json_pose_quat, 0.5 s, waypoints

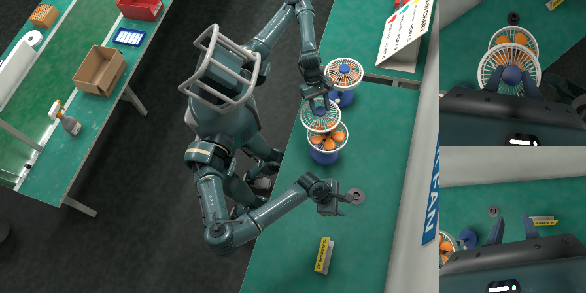R 510 -218 275, 49 9 -87, 16 -99 0, 38. L 360 140 263, 31 -38 -87, -78 -63 0, 42. Base. Camera 466 -595 1463, -32 36 -88, 92 34 -20
{"right": {"position": [0.510, -0.218, 0.275], "rotation": [0.023, -0.963, -0.078, -0.258], "gripper": 0.038}, "left": {"position": [0.360, 0.140, 0.263], "rotation": [0.111, 0.873, -0.415, 0.229], "gripper": 0.042}, "base": [0.000, 0.000, 0.000]}

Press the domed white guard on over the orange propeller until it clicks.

{"right": {"position": [0.509, -0.218, 0.275]}, "left": {"position": [0.372, 0.125, 0.258], "rotation": [0.110, 0.873, -0.416, 0.229], "gripper": 0.030}}
